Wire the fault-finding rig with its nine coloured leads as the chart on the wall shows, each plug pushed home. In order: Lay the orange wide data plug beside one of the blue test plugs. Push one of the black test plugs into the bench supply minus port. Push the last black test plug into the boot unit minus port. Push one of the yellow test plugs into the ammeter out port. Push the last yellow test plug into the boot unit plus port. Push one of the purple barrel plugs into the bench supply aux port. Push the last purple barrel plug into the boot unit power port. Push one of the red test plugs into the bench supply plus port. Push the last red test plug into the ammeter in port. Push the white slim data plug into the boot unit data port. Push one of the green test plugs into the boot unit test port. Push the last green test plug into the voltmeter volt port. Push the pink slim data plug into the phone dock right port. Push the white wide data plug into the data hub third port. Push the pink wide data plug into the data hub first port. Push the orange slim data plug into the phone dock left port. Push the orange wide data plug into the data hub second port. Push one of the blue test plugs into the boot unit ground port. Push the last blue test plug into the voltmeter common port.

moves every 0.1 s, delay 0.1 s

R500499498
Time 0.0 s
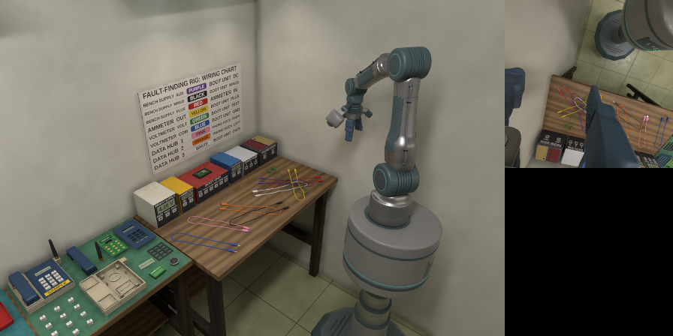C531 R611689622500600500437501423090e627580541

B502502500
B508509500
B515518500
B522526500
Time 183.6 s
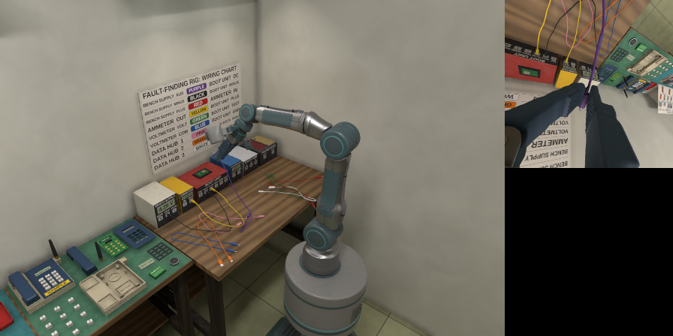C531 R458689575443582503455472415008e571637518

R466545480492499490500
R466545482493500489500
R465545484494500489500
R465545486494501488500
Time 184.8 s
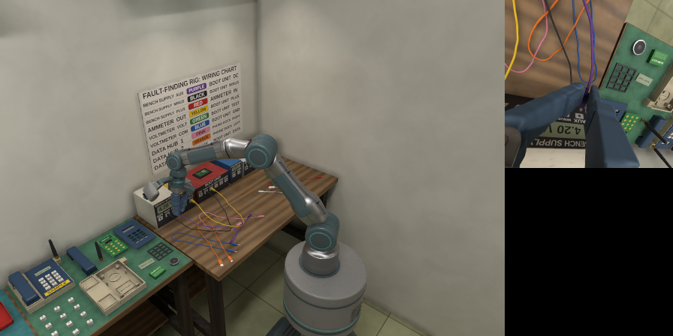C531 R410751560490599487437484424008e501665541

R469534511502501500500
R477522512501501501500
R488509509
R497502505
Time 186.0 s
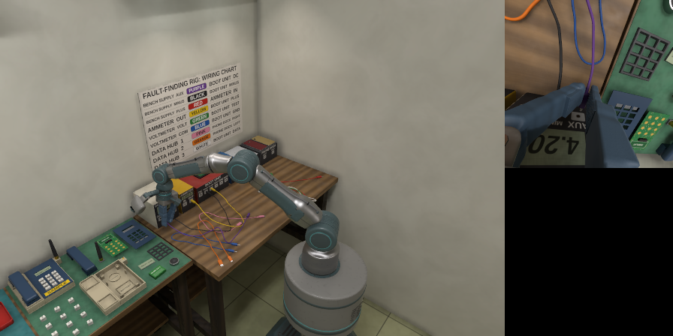C531 R397765565491599489436486425008e491677545

hold
R501498500
R499498502
R498498503
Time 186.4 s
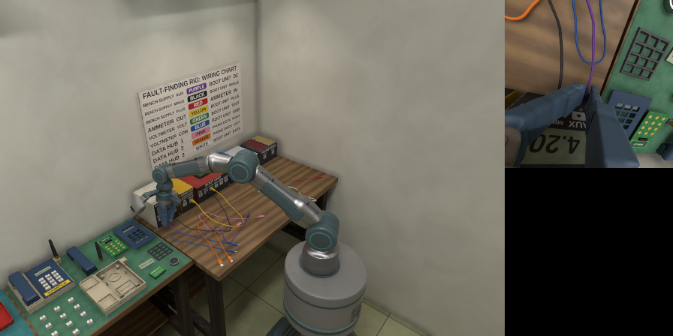C531 R396765565491599489436486425008e490678545

R497499503
R497498503
R497498503
R497498504
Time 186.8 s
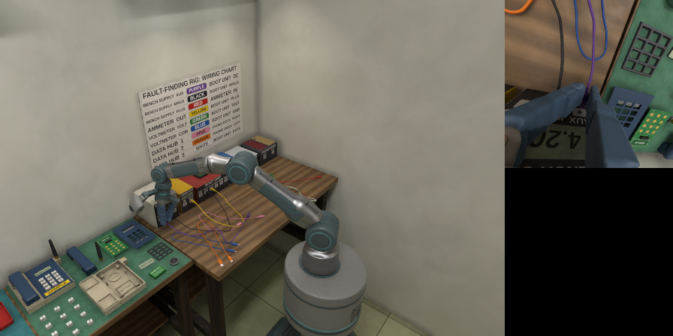C531 R395765567491599489436486425008e489679546

R497499504
R496499504
R496499505
R495499505
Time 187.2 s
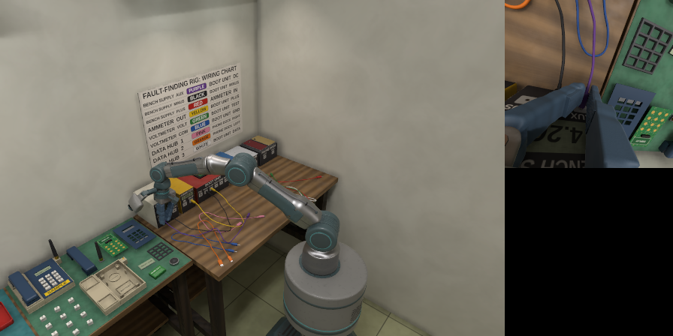C531 R394765568491599489435486425008e487682547

R495499505501499501500
R496499504
hold
hold
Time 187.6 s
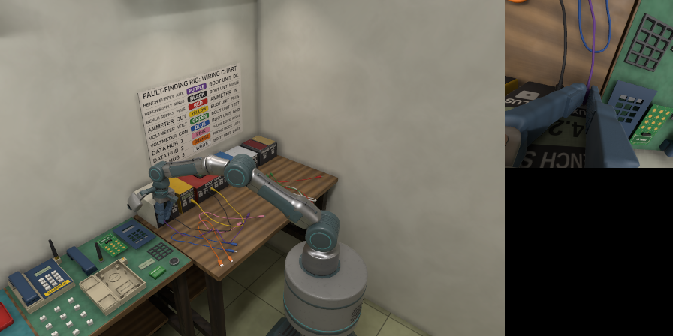C531 R392765569491599490436486424006e487684547

R500500501
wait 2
R500500501
R499500502
R498500503
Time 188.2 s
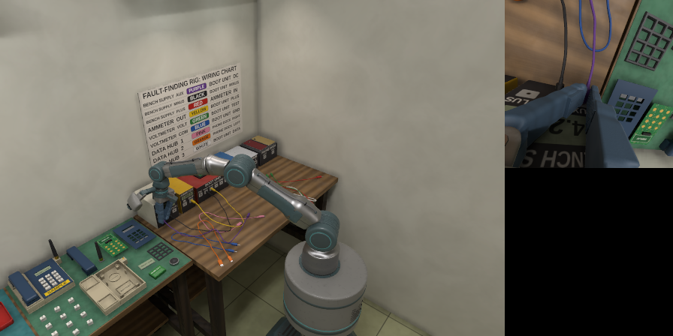C531 R392765569491599490436486424006e487684547

R497500503
hold
hold
R500499501500500500513
